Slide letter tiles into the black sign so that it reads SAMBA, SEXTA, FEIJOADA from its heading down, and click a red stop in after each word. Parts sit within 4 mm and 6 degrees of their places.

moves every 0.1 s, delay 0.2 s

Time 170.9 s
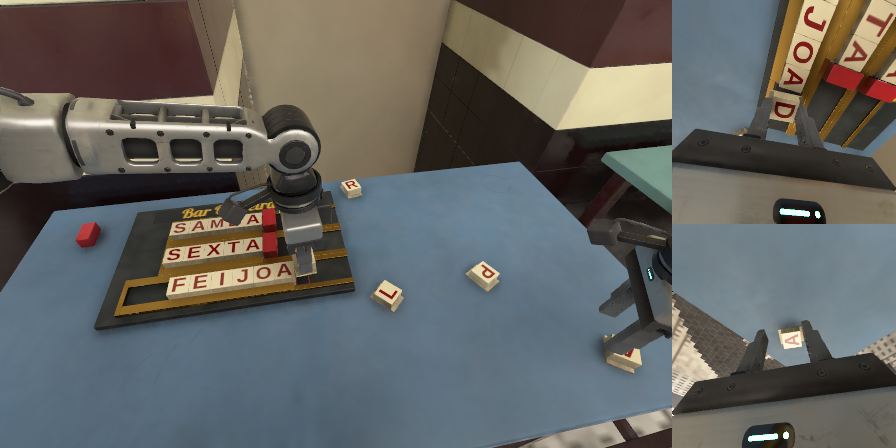C545 R598602301500600500542500591048e631531241 L488602332500600500478500598033e422532305 E500546

R509500498 L500512500
R503500500500501499500 L500508500
R501500500 L500504500500500500500
hold
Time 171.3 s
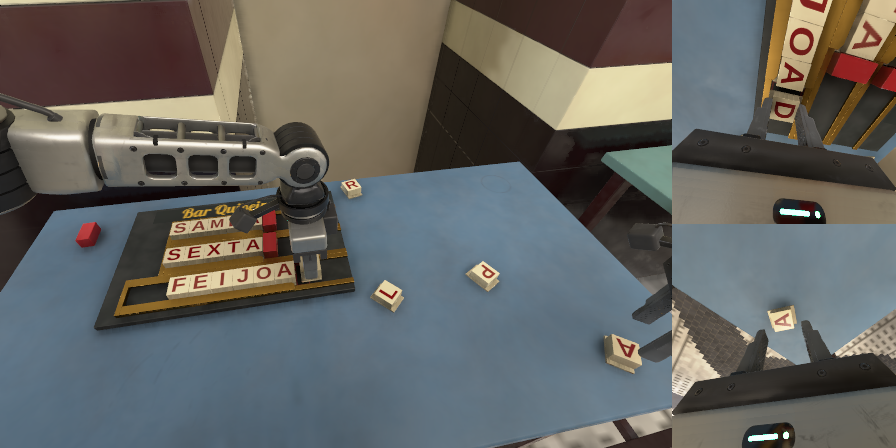C545 R605602299500600500545500589048e631529234 L489608332500600500482500598033e424535305 E500546

hold
hold
R500500500
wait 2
L499501500
L499503501
L500505500
L501506500
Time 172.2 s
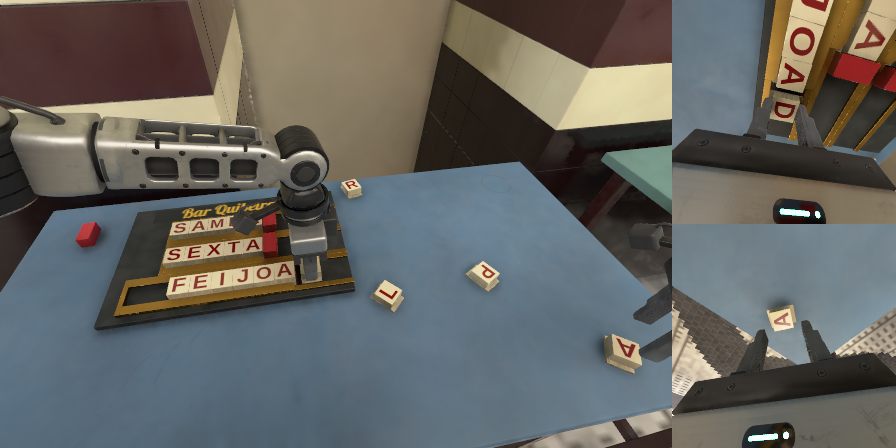C545 R605602299500600500546500589048e631529234 L489608332500600500482500598033e425536305 E500546

hold
hold
hold
L493502499
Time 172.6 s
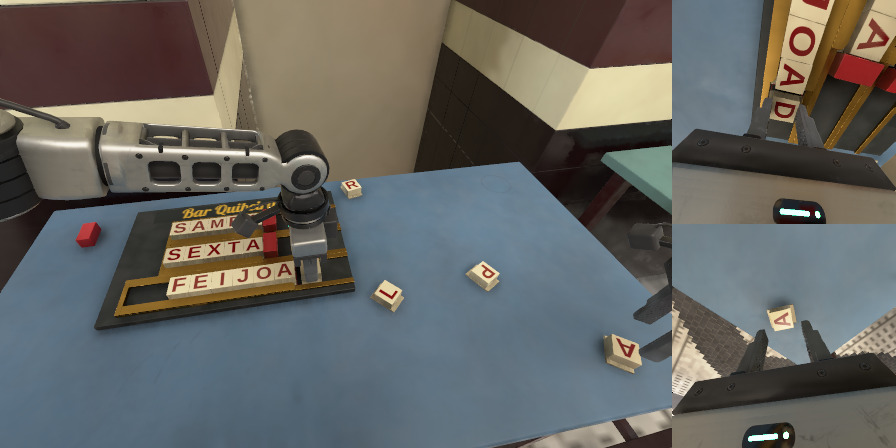C545 R605602299500600500546500589048e631529235 L489610332500600500482500598033e425537306 E500546

R500502500 L486501497e487497496
R499511499 L480501496e481494494
R498520499 L478501496
R498524499 L480502497
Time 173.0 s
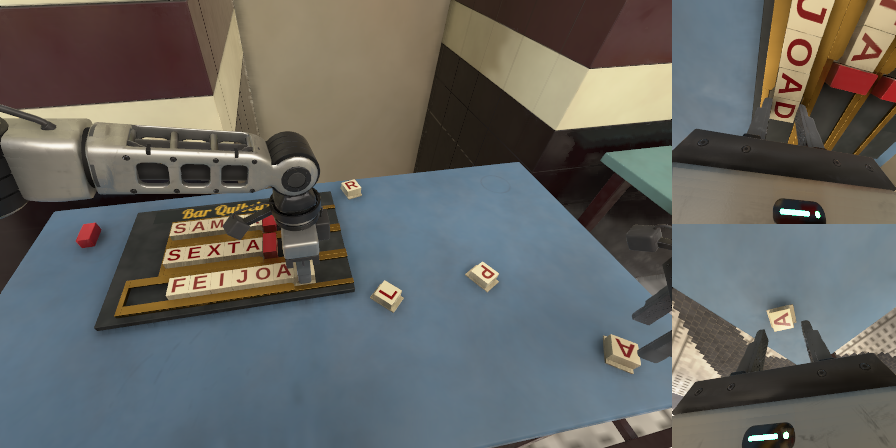C545 R605604299500600500546500589048e631529235 L486610332500600500482500598033e422537305 E500546

R499522500 L485501498
R500515500 L491501498
R500507500500500500474 L497501499500500500515
L499502500
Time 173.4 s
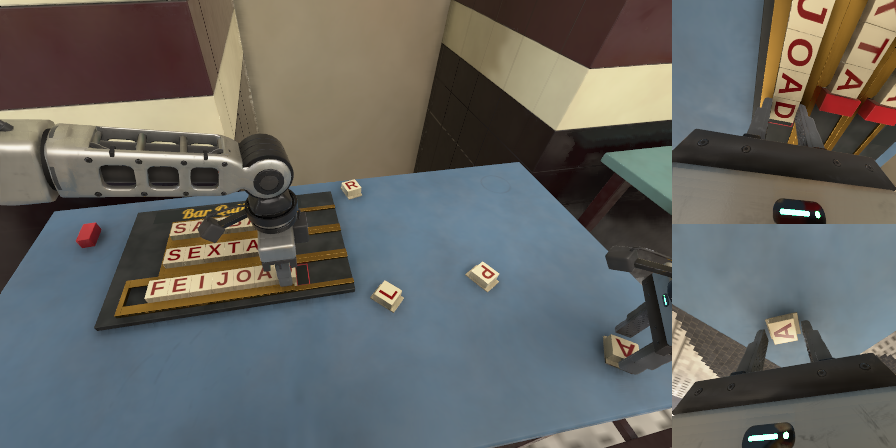C545 R605613299500600500546500589048e631530237 L478610330500600500482500598033e415535302 E500546

hold
hold
R500498500 L500498501500500500511
R500488500 L500490500
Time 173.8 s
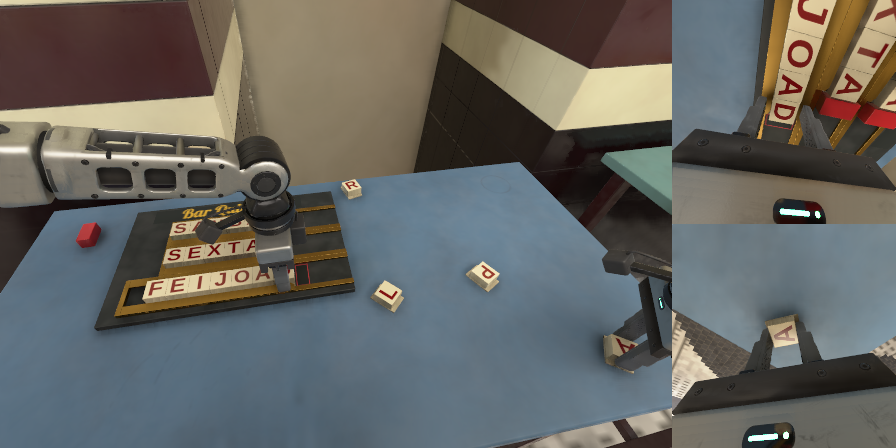C545 R605614299500600500546500589033e631531238 L478611330500600500482500598048e415536302 E500546

R498478500500501500500 L499482501
R489474503500506500500 L490483502
R478476507500513500500 L479489505
R461483512500523500500 L463493510
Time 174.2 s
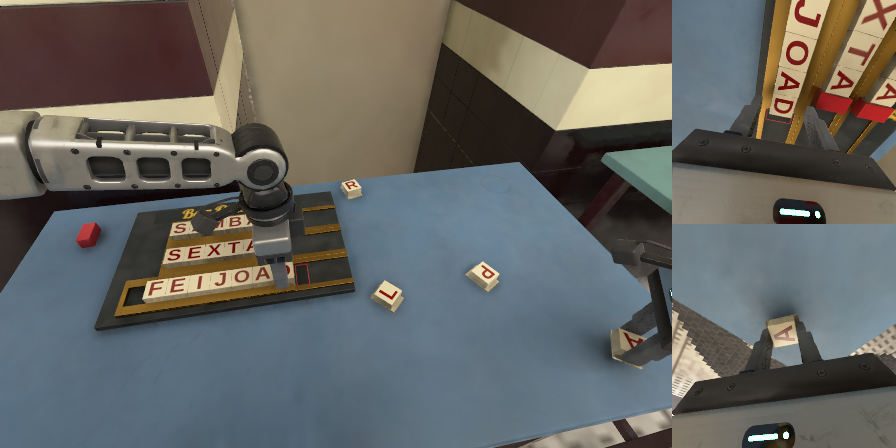C545 R604608299500600500547500588033e631530236 L477606330500600500482500598059e414534302 E500546

R449489515500532500500 L450495514e468493481
R442495517500536500500e491512550 L443498515500499500500e467494479
R439498518500538500500e486511556 L441499515
R439499519500539501500 L440500516500499500500
